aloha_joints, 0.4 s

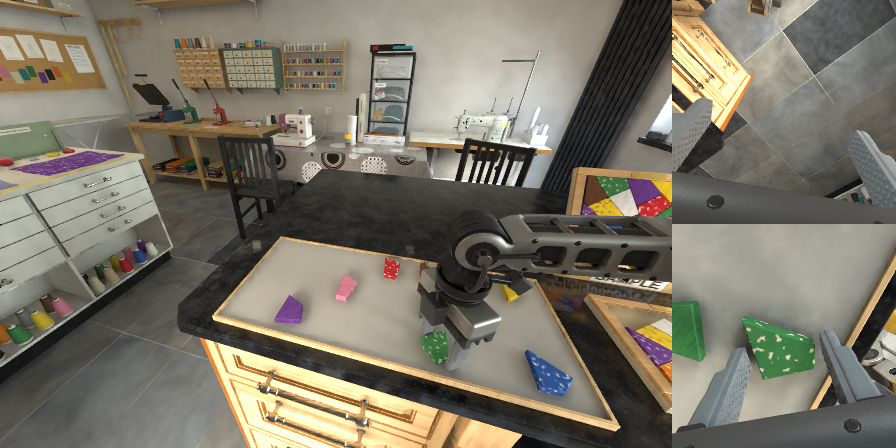R joints 89 83 -97 137 -96 85 150, 292 -296 28, 0 0 -100, -99 11 0, 56. L joints 15 141 34 99 -24 115 -145, 218 263 433, 0 0 -100, 0 100 0, 110. Torso joints 449. Base. Head -23 31. Camera 123 -35 411, 79 -34 -51, -39 -92 0
[0.255, 2.457, 0.586, 1.725, -0.422, 2.011, -2.527, 1.00, 1.557, 1.448, -1.691, 2.383, -1.671, 1.482, 2.621, 0.51, 0.449, 0.000, 0.000, 0.000, -0.403, 0.535]

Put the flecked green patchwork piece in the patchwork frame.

[0.255, 2.456, 0.586, 1.725, -0.422, 2.011, -2.527, 1.00, 1.570, 1.444, -1.677, 2.385, -1.652, 1.504, 2.625, 0.36, 0.449, 0.000, 0.000, 0.000, -0.403, 0.535]
